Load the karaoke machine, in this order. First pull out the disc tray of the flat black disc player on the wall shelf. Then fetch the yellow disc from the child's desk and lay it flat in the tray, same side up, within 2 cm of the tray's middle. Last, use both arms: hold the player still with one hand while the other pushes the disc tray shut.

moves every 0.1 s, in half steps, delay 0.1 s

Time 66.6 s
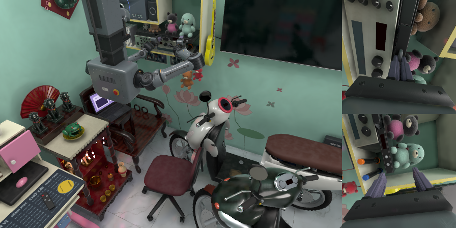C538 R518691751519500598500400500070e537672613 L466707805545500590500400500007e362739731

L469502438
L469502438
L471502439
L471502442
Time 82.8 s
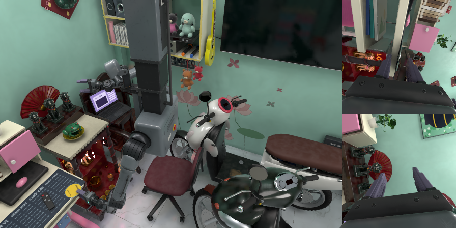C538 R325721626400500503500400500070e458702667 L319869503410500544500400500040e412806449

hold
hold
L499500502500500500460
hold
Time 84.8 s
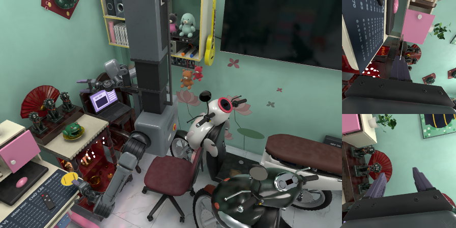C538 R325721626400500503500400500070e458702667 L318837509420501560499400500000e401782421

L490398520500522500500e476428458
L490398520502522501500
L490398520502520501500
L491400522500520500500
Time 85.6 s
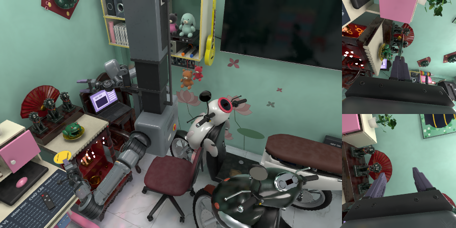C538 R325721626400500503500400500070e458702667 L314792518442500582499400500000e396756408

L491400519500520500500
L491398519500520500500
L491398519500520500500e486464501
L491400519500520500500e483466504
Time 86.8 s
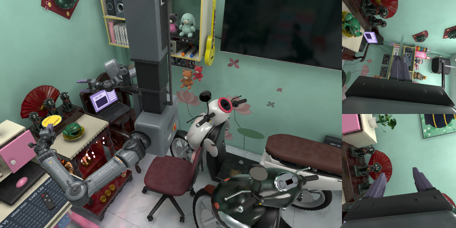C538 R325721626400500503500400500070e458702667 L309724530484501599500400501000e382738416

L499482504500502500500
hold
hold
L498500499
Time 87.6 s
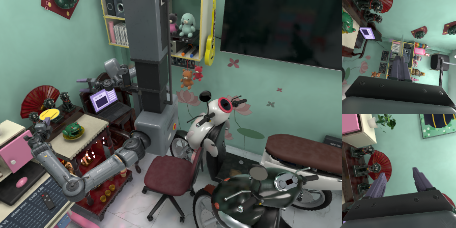C538 R325718626400500503500400500070e458698667 L308716531487500599500400500000e381732417

R500446500e501452498 L500446500e499452502
R500452500e501456498 L500452500e499456502
R500460500e500460500 L500460500e499460502
R500458500e500460500 L500460500e500458500
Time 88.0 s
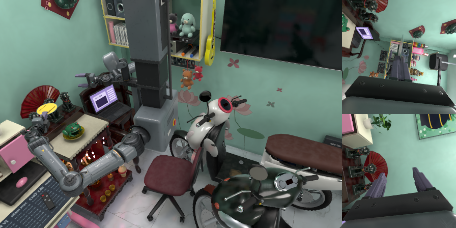C538 R325707626400500503500400500070e458688667 L308706531487500599500400500000e381722417

R500458500e500460500 L500458500e500458500
R500462500e500460500 L500462500e500462500
R500462500e500460500 L500464500e500462500
R500460500e500460500 L500462500e499460502
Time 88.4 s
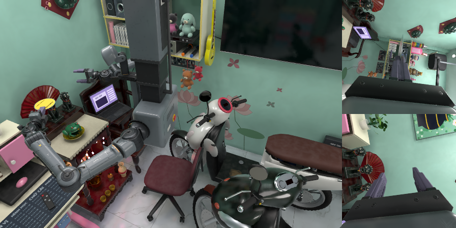C538 R325698626400500503500400500070e458679667 L308697531487500599500400500000e381713417

R500458500e500458500 L500458500e499458502
R500464500e499460502 L500464500e500458500
R500478500e497468500 L500476500e501466498
R500492500 L500490500
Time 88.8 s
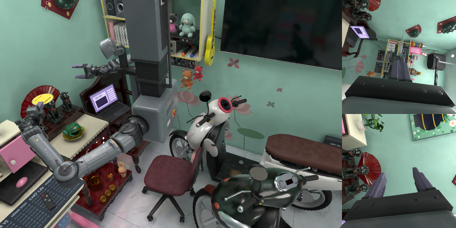C538 R325690626400500503500400500070e458671667 L308688531487500599500400500000e381704417

hold
hold
hold
hold
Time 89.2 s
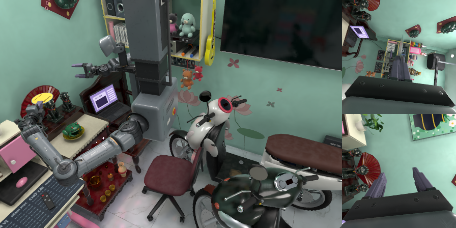C538 R325690626400500503500400500070e458671667 L308688531487500599500400500000e381704417

hold
B502500497
B505501492
B508502485
B512503478
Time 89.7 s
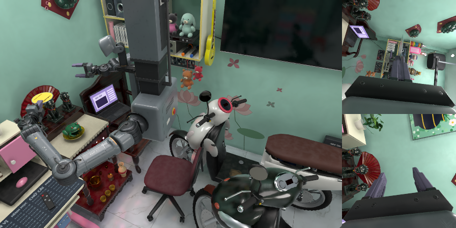C538 R325689629400500505500400500070e459671668 L307688534488500599500400500000e376704419

B515503472
B519504467
B522504461
B525504455
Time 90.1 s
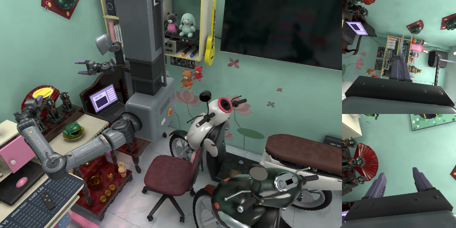C538 R328690643401500514500400500070e465671669 L301688550498500600500400500000e358704431

B527505450
B530506446
B533506441
B536506436
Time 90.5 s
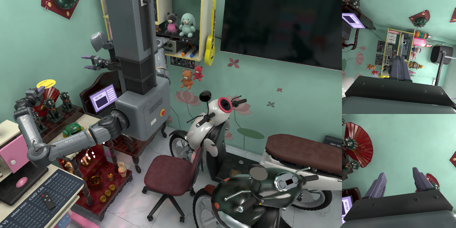C538 R335690666404500529500400500070e475671671 L294688579514500599500400500000e329704454

B538506432
B539506429
B541507426
B542507424
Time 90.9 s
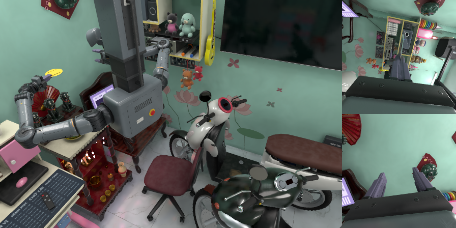C538 R350689696413500549500400500070e489671670 L291688619535500594500400500000e299704490

B544507422
B545507420
B546507418
B546507417
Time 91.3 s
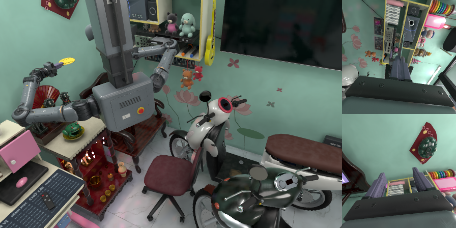C538 R375689725427500569500400500070e503671666 L299688665557500583500400500000e275704538

B546507417
B546507417
B546507418
B545507419
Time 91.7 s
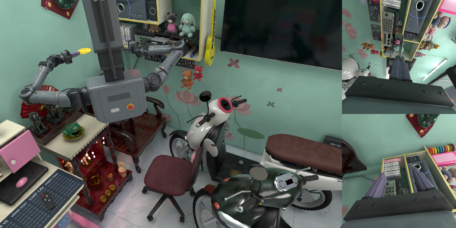C538 R408689748447500585500400500070e517671658 L320688709576500565500400500000e264704593

B544506420
B543506422
B542507425
B540507428
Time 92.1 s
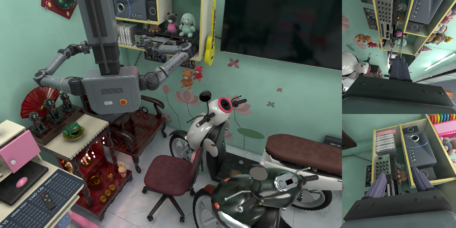C538 R444689761470500595500400500070e528671647 L349688745589500545500400500000e266704645

B538506431
B536506435
B534506440
B531506444
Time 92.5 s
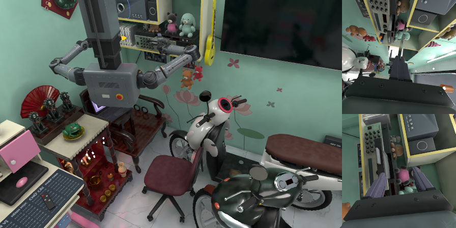C538 R477689765490500600500400500070e534671637 L380688769597500525500400500000e278704688

B529505448
B526505454
B522504459
B519504465
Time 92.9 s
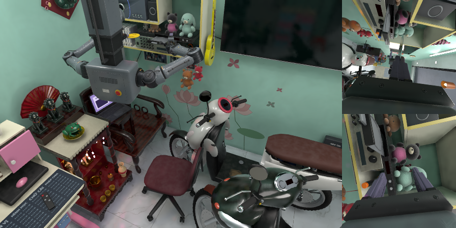C538 R501689764506500600500400500070e538671628 L406688783599500510500400500000e291704716

B516504471
B513503477
B510502482
B506501488
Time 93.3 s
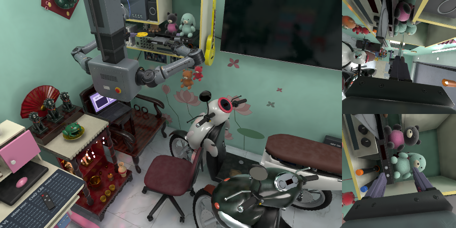C538 R513689761514500599500400500070e539671624 L421688788600500502500400500000e300704730

B503500495
hold
hold
hold
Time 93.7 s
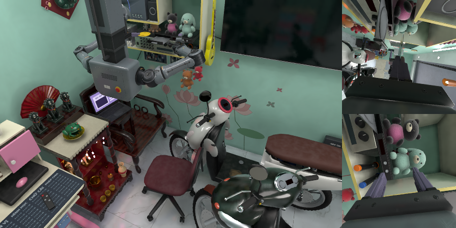C538 R516689761516500599500400500070e539671623 L424688789600500500500400500000e301704732

L542508521499502510500
L583514542500502518500
L602514547501502523500
L597518548500502524500
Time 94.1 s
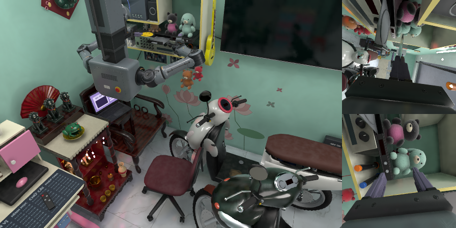C538 R516689761516500599500400500070e539671624 L435690795600509499509400500000e317700740

L586522541500502518500
L572526534501502514500
L550538525499500510500
L534540519
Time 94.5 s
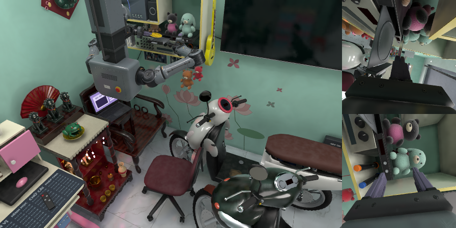C538 R516689761516500599500400500070e539671623 L453695803598522497522402499000e336694746

L521536513
L515524510
L508514507
L503508503500500500516
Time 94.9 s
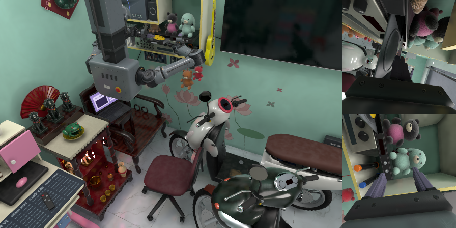C538 R516689761516500599500400500070e539671623 L457702806597523497523403500000e341696746

L502504501
hold
hold
hold
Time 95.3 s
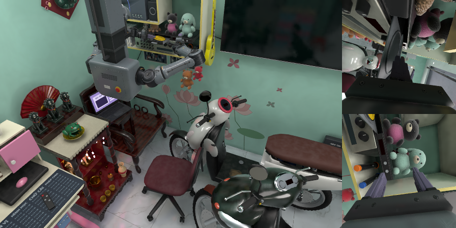C538 R516689761516500599500400500070e539671623 L457703806597523497523403500001e341696746

hold
L500500500500500503500
L500502500501500514500
L500502500502500525500
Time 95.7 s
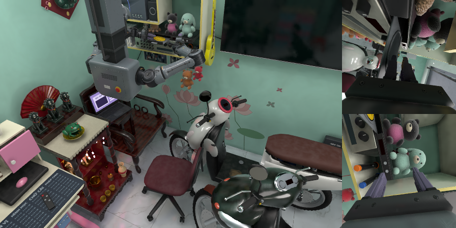C538 R516689760516500599500400500070e539671623 L457703806597525497525403500016e342694746

L500502500501500533500
L500504500501500535500
L499504502502500534500
L497504500502500531500
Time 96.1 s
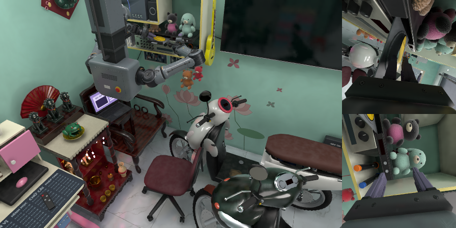C538 R516689761516500599500400500070e539671623 L457704806588547497547412499016e352680744

L490500499501500520500
L482498500
L473498500
L470494500
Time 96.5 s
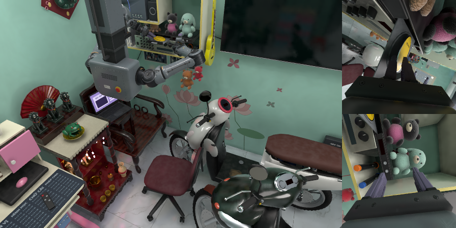C538 R516689761516500599500400500070e539671623 L454704807582557498557418498016e353676743

L462484501
L456478501
L470484500
L490494499
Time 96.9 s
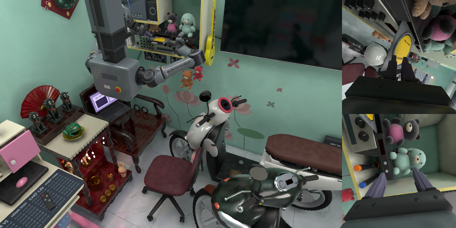C538 R516689761516500599500400500070e539671623 L446700807582557498557418498016e347674743

hold
hold
R534522519 L499500483501486493496
R568546541 L495496466503474484493
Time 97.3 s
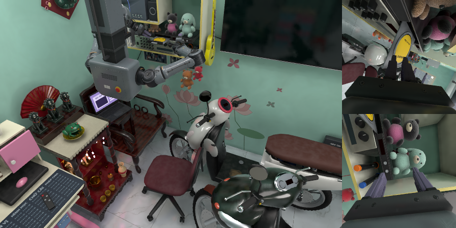C538 R517690761516500599500400500070e539672624 L446700806582557499557418499016e342676743

R577558546 L486490461506468481500
R577552546500498500497 L488486460506468481494
R574546546 L489488458504468480500
R565542547e492518546 L490490460504468480500
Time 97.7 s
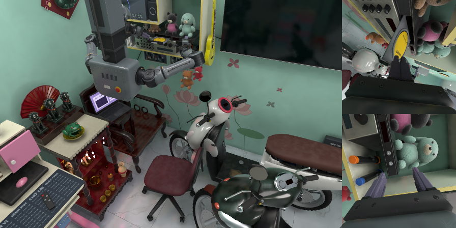C538 R534701771515500599500400500070e539678632 L443698798587545522544411508005e321688741

R544528550 L491492462504468480500
R523512552 L496494465505470483495
R512504553 L501502469505470483500
R509502550 L507506471507468483500
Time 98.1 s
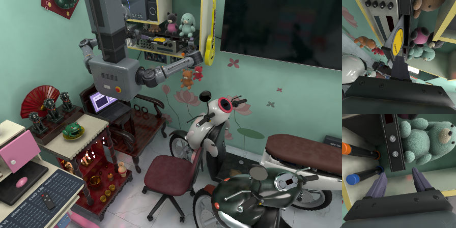C538 R542706783515500599500400500067e536681644 L442696789584531544528405513000e313693738

R505500534 L510510474510468485500
R502498515 L514512478511468488500
L520516483512466489500
L525520484512466489500
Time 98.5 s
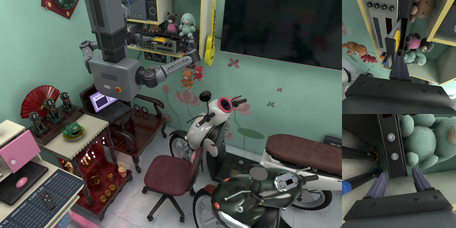C538 R543706789515500599500400500067e534682648 L444699784573519566515402512000e318697741

L527524484513466488500
L529526485513466488500
L530526487512466489500
L526524488511468491500
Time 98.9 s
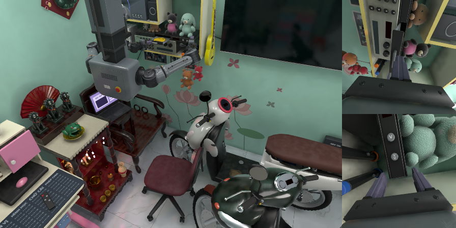C538 R543706789515500599500400500067e534681648 L451704780555506583504400505000e333698745

L512514495508480494500
L501502498
hold
R500502500500500500471
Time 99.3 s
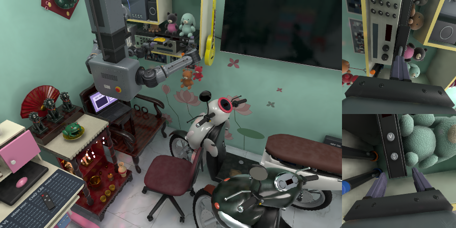C538 R543706789515500599500400500067e534681648 L453707779545500589500400500000e341691746

hold
R500500500
hold
hold
